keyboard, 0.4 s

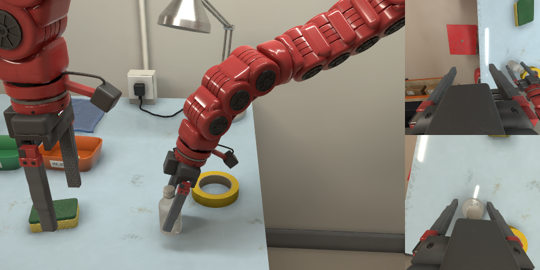R -72 541 654, -34 94 -3, -11 0 99, 70. L -186 334 431, 0 100 0, 6 0 100, 80. Camera 589, 0 48 88, 100 0 0

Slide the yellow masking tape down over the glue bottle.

R> d46 r15 w14 l2 x6
